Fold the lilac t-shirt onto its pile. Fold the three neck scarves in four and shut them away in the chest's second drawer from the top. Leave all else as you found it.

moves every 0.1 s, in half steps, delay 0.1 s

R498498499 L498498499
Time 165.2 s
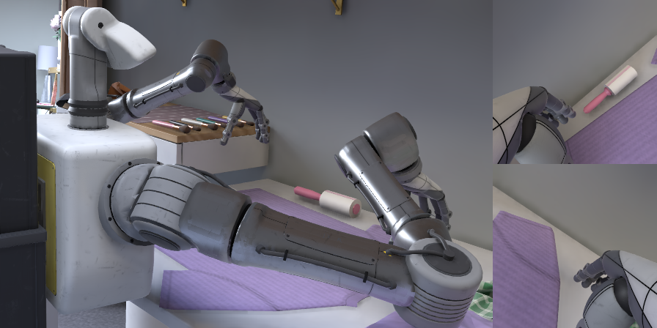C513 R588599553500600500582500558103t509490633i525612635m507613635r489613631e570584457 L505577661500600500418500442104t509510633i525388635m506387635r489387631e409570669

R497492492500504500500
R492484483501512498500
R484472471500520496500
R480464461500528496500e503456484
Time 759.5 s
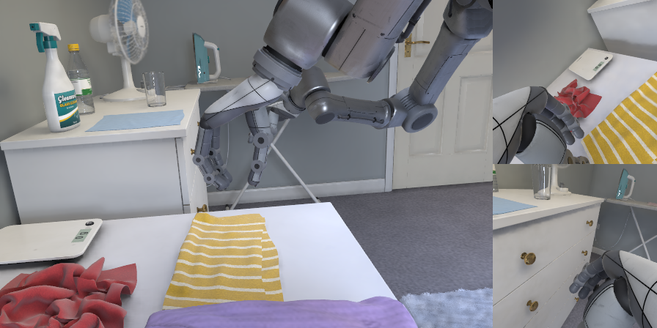C517 R501574538451587493475494597058t513514634i525588635m507589635r489589632e620557543 L491547390502600500598498482024t515469635i525430635m507429635r488429631e560455313

R499540562490522519500e471514474 L508496498499504502500
R495544553491520521500e466516472 L508496500500504500500
R486552533492514525500e461520462 L508496500500504500500
R474556511495506530500e457522453 L506496499498504500500
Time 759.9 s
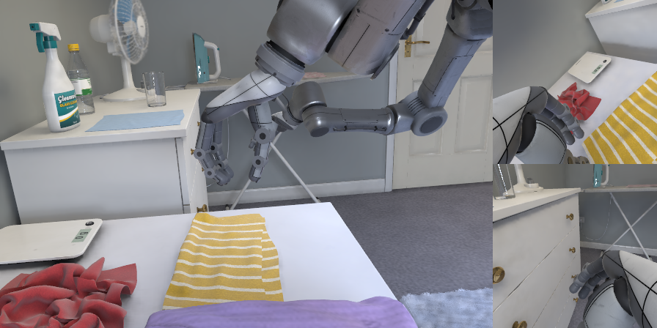C517 R500582552439579495492500600058t513514634i525588635m506589635r489589632e626560540 L492545391501600500598499479024t515469635i525430635m507429635r488429631e561454312

R474554496499502527500e453522452 L506498499
R482542492499500521500 L508500498500502500500
R490526494499500513500
R497512495500500506500
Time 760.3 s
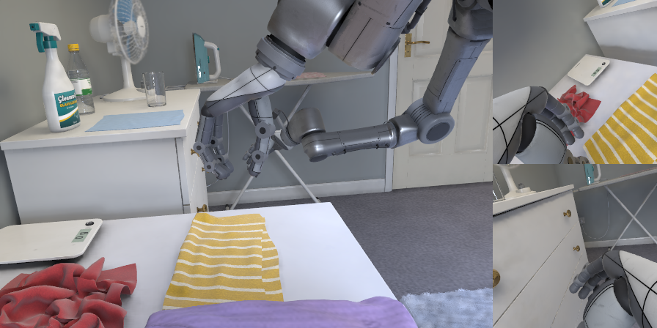C517 R494592554425566495495501600058t513514634i525588635m506589635r489589632e627564534 L492543391500600500597500477024t515469635i525430635m507429635r488429631e562453312

hold
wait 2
R504500499
R504502499 L506506499
R504512499e446508489 L506516499e472522534
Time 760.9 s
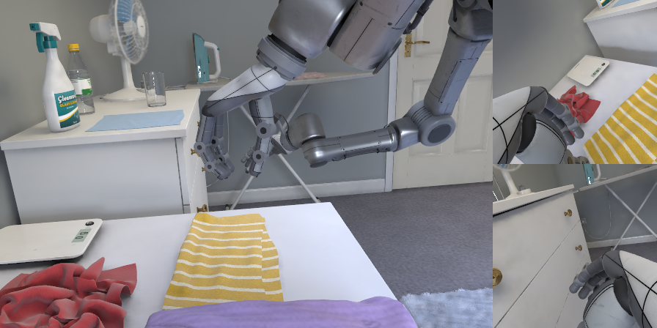C517 R493593553423564495494501600058t513514634i525588635m506589635r489589632e627564533 L492543391500600500597500476024t515469635i525430635m507429635r488429631e562453311

R502528500e446524489 L506532499e474538534
R502544500e445538487 L504546499e473556532
R502552500e447542485 L504556499e473566530
R504550499e447542487 L506554499e473564530
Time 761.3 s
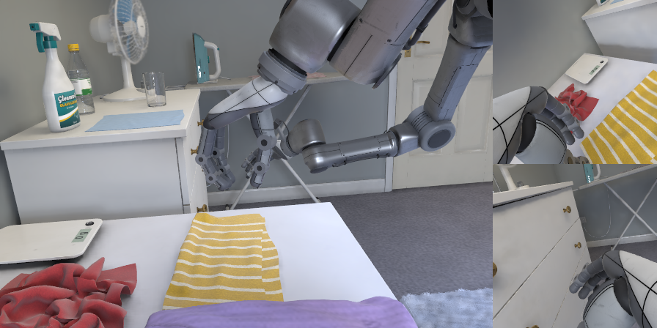C517 R493599554424564495494501600058t513514634i525588635m506589635r489589632e627569532 L492549391500600500597500476024t515469635i525430635m507429635r488429631e562458312

R504546499e448542489 L506548499e474560529
R504542499e448542489 L506544499e474558529
R502542500e448540489 L506544499e474558529
R502542500e449540488 L506544499e474556529
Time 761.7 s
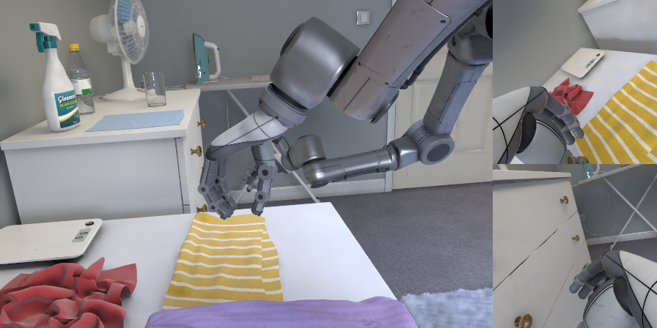C517 R493609553423564495494501600058t513514634i525588635m506589635r489589632e627579532 L492559391500600500597500476024t515469635i525430635m507429635r488429631e561468312

R504538499e450540490 L506542499e476554529
R504526499e451536494 L506530499e478544528
hold
hold
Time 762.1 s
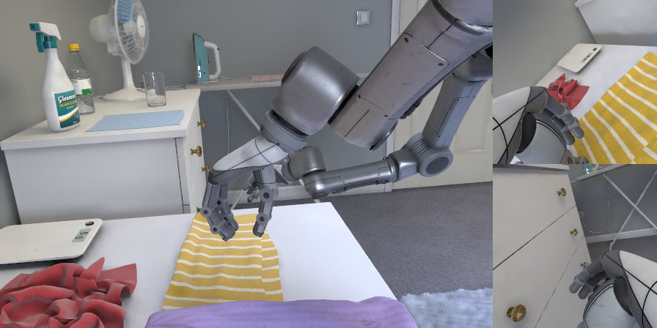C517 R493617553423564495495501600058t513514634i525588635m506589635r489589632e627588532 L492567391500600500597500476024t515469635i525430635m507429635r488429631e562476312

hold
hold
hold
R498506500496500501500t501503500i500498500m500498500r500498500
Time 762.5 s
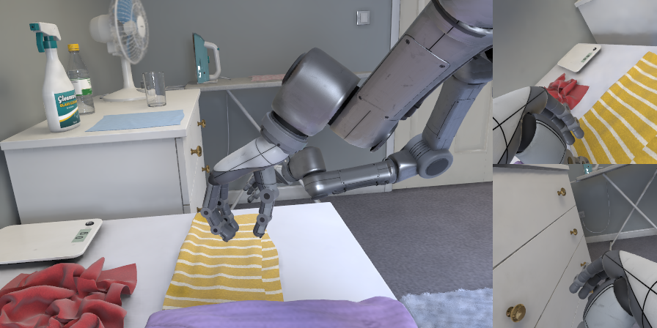C517 R493617553423564495495501600058t513514634i525588635m506589635r489589632e627588533 L492567391500600500597500476024t515469635i525430635m507429635r488429631e562476312

R494508501491502504500i500499500m500500501r500496500
R488512503484504508500t501509499i500496500m500498500
R484514504478504510500t500501500i500499500m500499500r500499500
R483514504478504510500t500501500i500499500r500499500
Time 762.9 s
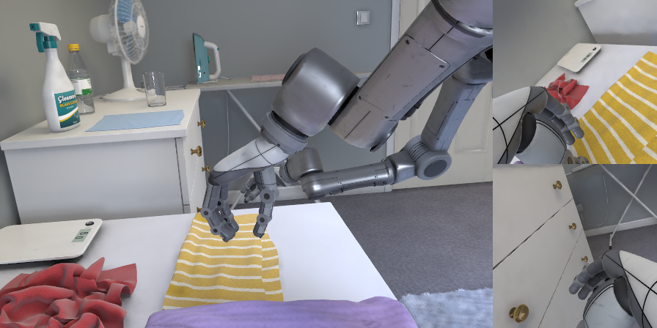C517 R491618554421560491496510599050t514520634i525585635m506587635r489586632e625588531 L492567391500600500597500476024t515469635i525430635m507429635r488429631e562476312

R483516504478506510500t499497500m500498500
R483514504478506510500i500499500
R484514502477506508500m500498500
R484514502477504508500e435494488
